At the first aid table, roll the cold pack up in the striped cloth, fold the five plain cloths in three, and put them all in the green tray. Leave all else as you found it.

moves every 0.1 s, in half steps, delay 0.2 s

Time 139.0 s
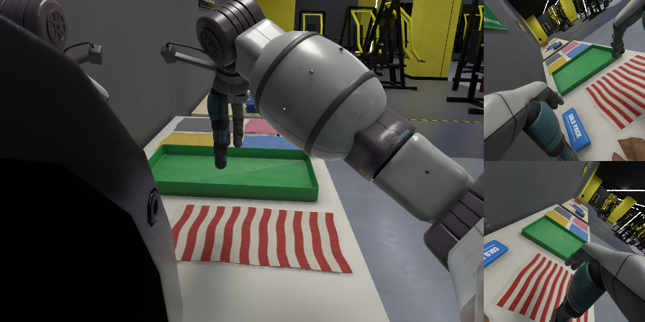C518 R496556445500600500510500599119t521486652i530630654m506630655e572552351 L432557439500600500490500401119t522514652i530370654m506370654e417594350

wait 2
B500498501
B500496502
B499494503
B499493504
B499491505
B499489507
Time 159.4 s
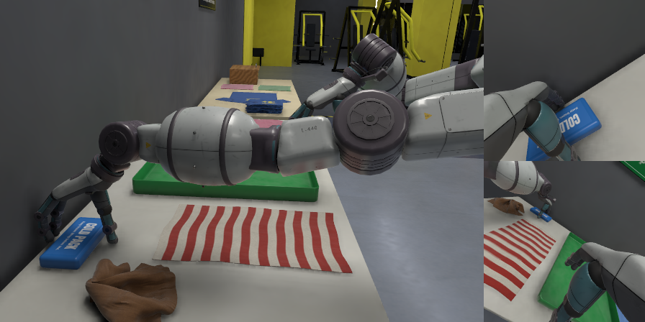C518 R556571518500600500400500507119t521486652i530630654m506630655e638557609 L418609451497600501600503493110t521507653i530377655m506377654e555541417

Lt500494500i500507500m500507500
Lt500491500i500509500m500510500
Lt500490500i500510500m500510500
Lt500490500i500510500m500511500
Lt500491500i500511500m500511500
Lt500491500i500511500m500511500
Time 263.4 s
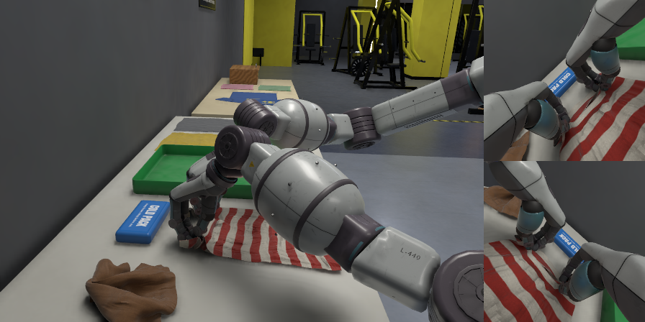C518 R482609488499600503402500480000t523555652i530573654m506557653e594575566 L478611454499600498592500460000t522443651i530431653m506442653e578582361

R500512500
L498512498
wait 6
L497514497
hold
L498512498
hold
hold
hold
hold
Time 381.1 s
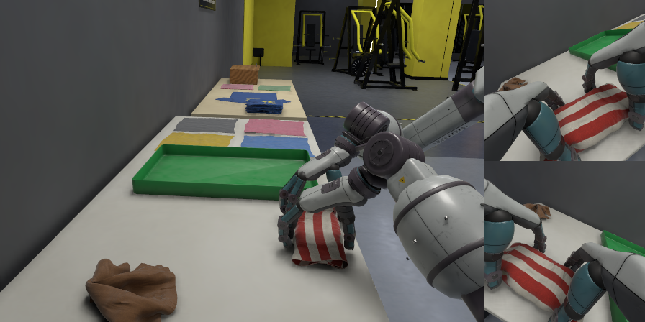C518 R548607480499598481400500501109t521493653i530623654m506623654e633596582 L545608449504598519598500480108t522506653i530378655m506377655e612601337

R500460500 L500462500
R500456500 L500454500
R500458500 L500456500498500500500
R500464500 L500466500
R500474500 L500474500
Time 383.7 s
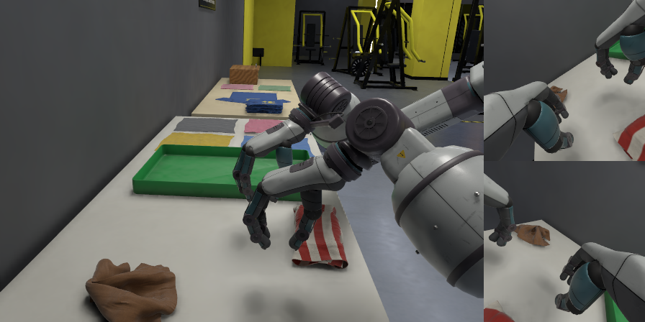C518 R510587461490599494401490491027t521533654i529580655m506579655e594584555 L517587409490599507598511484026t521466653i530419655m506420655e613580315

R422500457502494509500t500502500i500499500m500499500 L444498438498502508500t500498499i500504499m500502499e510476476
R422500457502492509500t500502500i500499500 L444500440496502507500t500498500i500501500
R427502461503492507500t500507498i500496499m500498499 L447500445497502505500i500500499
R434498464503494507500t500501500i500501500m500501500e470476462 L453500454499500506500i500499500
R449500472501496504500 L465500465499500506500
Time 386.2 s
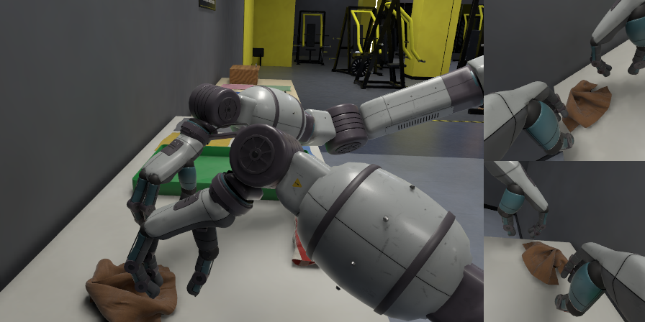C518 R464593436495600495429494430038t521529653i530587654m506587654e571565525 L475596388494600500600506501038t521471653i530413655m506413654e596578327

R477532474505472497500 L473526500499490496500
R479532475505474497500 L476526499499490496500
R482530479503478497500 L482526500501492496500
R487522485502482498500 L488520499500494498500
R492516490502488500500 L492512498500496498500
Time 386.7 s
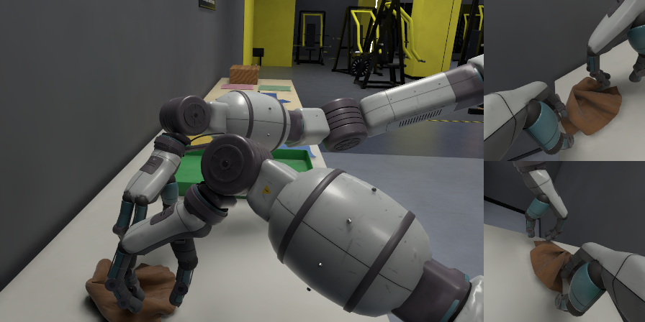C518 R458601430500600498447498415038t521529653i530587654m506587654e566558510 L469603388499600500600501510038t521471653i530413655m506413654e592579334

R495506493502494500500 L496504501
hold
hold
R502502500
L500502500
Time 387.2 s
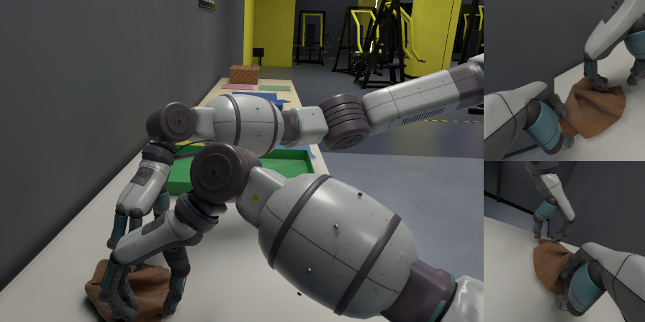C518 R457603428500600499452499412038t521529653i530587654m506587654e565556505 L468604388500600500599500511038t521471653i530413655m506413654e591580335

R502508500 L502508498
R502514500 L502512498
R502518500 L503516497
R502516500 L503516497500500502500
R502516500 L505518497e508502492
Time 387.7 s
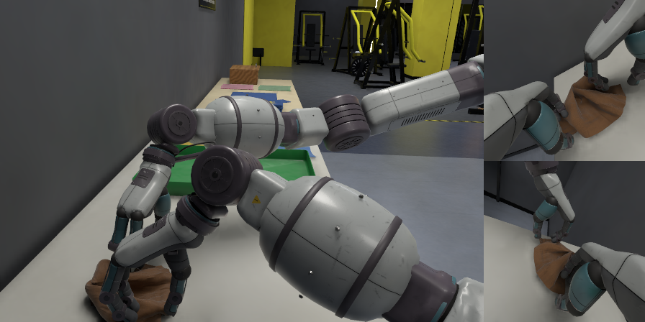C518 R458606428500600499452499412038t521529653i530587654m506587654e566558505 L468606387500600500599500511038t521471653i530413655m506413654e592580335

R502516500 L504514499
L502508498
R500504500
hold
hold
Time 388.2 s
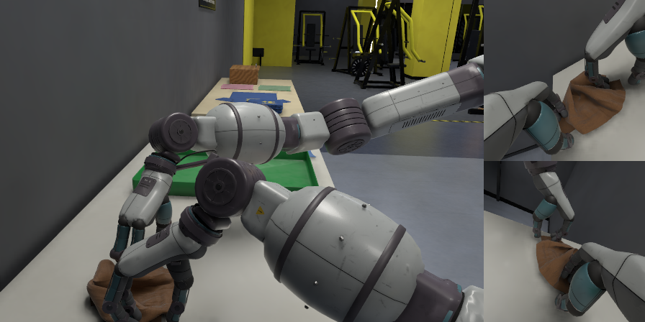C518 R458608428500600499452499412038t521529653i530587654m506587654e566559505 L469609387499600500599501511038t521471653i530413655m506413654e593581333

hold
R500502500 L500502500
R500506500 L500504500
R500508500 L500508500
R500508500 L500508500
R500508500 L500508500
R500510500 L500506500
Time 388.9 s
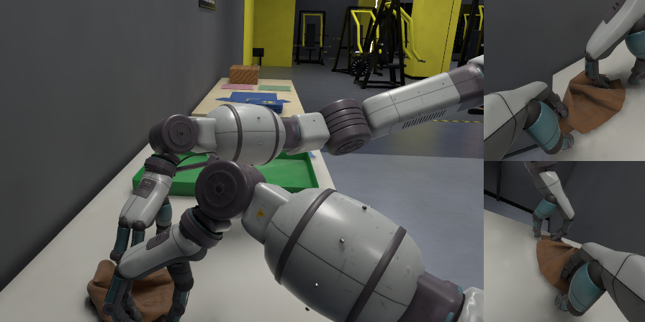C518 R458609428500600499452499412038t521529653i530587654m506587654e566559505 L469611387499600500599501511038t521471653i530413655m506413654e593582333

hold
L498506500
Rt501500501
Ri501500501
Rt501501500i500499500m500499500
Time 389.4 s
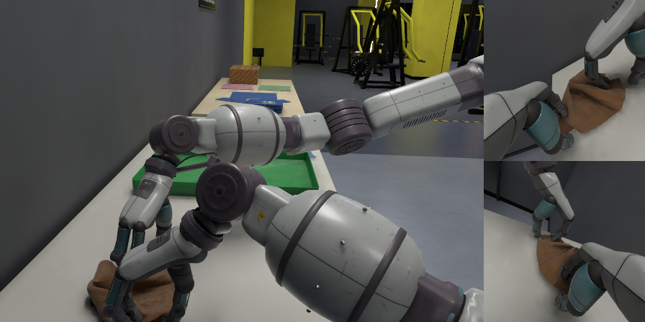C518 R458610428500600499452499412038t521529653i530587654m506587654e566559505 L469611387499600500599501511038t521471653i530413655m506413654e593582334

R498510498t500504500i500496500m500496500
R497510497502500500500t500505500i500494500
R497508495m500496500
R497508495t500506500i500495500m500495500
R497508497t500505500i500495500
R497508497t500505500i500495500m500495500
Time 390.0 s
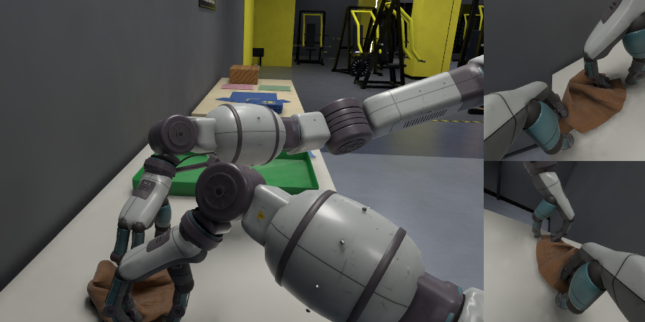C518 R458609428500600500452500412029t521533653i530581655m506582654e566559503 L469611387499600500599501511038t521471653i530413655m506413654e593582334

R495508497t500506499i500495500m500495500
R495508497t501507499i500495500m500495500
R495506497i500495500m500495500
R497506497t500504500i500495500m500495500
R497506497t500503500i500495500m500495500
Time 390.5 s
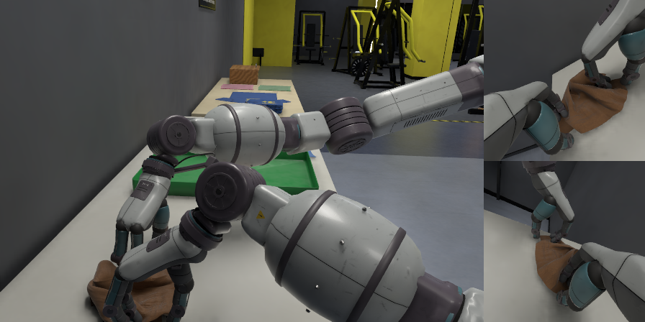C518 R457609426500600500452500412013t522540653i530573655m506574654e566558502 L469611387499600500599501511038t522471653i530413655m506413654e593582334

R497506497t500503500i500495500m500495500
R495506497t500504500i500495500m500495500
R497508497t500504500i500495500m500495500
Rt500504500i500495500m500495500
Rt500504500i500495499m500495500
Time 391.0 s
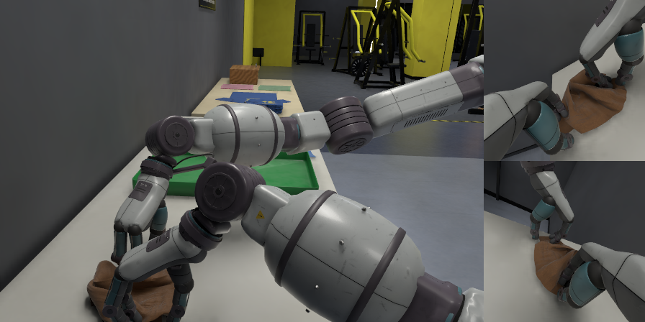C518 R456609425500600500452500412002t522544653i530566655m506567654e566557500 L469611387499600500599501511038t521471653i530413655m506413654e593582334

R498508502t500505500m500496500
Rt500505500
Rt500506500 Lt500501499
Rt500507500
Rt500505499i500499500
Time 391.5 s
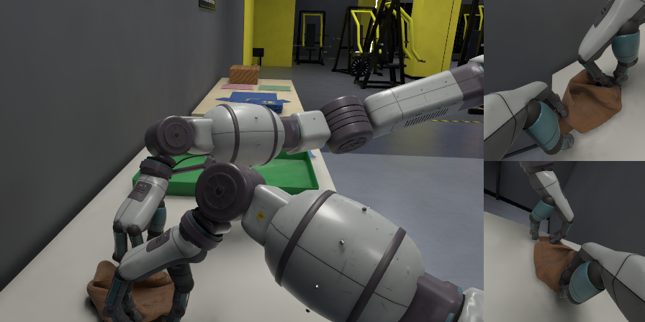C518 R456609425500600500452500412000t521547654i530562654m506562655e565557500 L469611387499600500599501511038t521471653i530413655m506413654e593582334

Rt500511496i500494498m500496498
Rt501518493i499488495m500494497 Lt500500501
Rt502522492i499486495m501493497 Lt500499501
Rm501494497 Li500499500
Rt503520493
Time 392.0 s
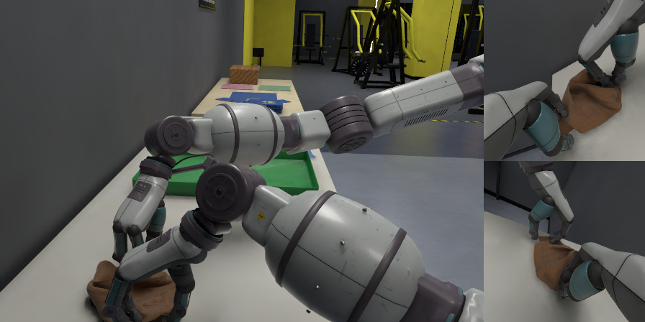C518 R456609425500600500452500412000t521551654i530562655m505560654e565557500 L469611387499600500599501511038t521472653i530413655m506413654e594582334

hold
hold
R500492502500502500500
R501484504500506500500e497496522
R503474507498510500500e495490538
R506470510498512500500e497492540 Lt500499500
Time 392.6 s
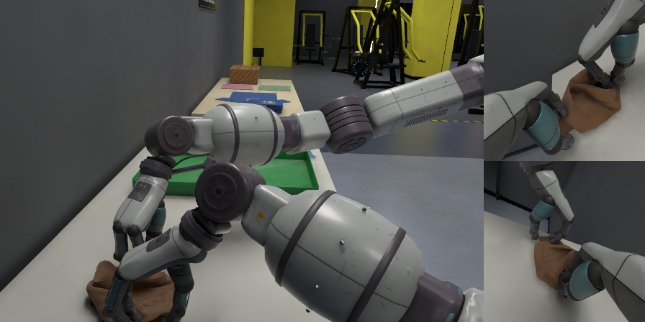C518 R456608426500600501451500413000t521552653i531563655m506558653e565556502 L469611387499600500599501511038t521472653i530412655m506413654e593582334

R509474514498518500500e502504546
R512480517500524498500e506514546
R514490522500524498500t501500500i499501500m500506501e508518547
R512494521500520500500e509516543
R509498516498516500500e507510532
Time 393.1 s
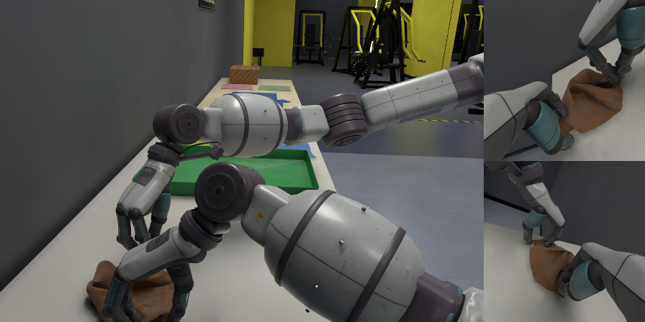C518 R459602429500600500438500421000t521552654i531563655m506558654e566558513 L469611387499600500599501511038t521471653i530412655m506413654e593582334

R506500512498512500500t500501499
R503500507500506500500i500498499
hold
Rt501503499
Rt501504499i500498499
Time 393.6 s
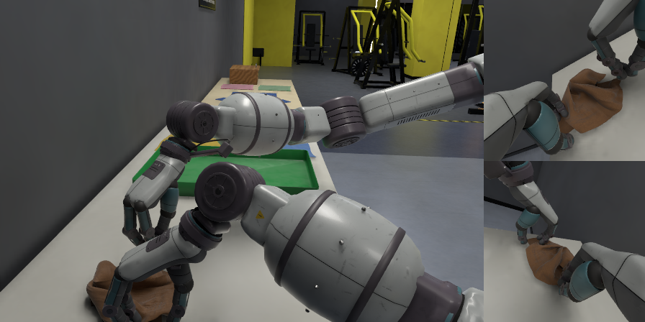C518 R461601432500600500430500429000t520550653i530565655m506564654e567559519 L469611387499600500599501511038t521471653i530412655m506413654e593582334

hold
hold
hold
R498502500
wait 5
Lt501499500
hold
hold
hold
hold
Ri500498499 Lt500498499
Rt501502499
hold
Rt501503499m500499499 Lt500499500i500501500
hold
Li500502500m500501500
R498502498500504500500t501500500i500501500m500503500 L500504500t500497500i500505500m500505500
R495502497498506502500t501493500i500507500m500508500 L500502500500500502500t500493500i500508500m500508500
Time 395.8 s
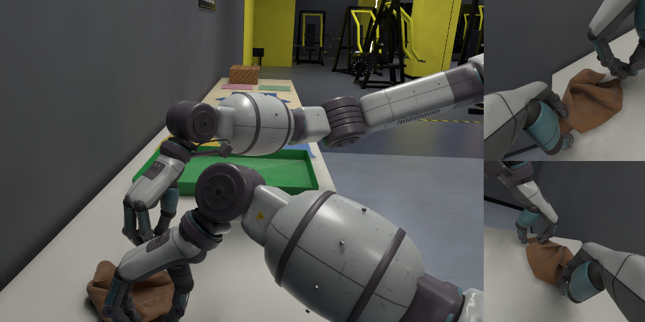C518 R460601432500600500430500428000t520551653i531565655m506564654e567559519 L469611387499600500599501511036t522470653i530413655m506413654e594582334

R493500494497510503500t501488500i500513501m500509500 L500500500499502504500t500490500i500505500m500505500
R491500494496514507500i500510500m500510501 L500498498t500497500i500506500m500505500
R492500492494518509500 L500494498499502504500t500498500i500504500m500504500
R491500494494520509500i499500499 L500492500499502504500t500501500i500501500m500501500
R492500492494520509500 L500492502499504506500t500496500i500503499m500500499
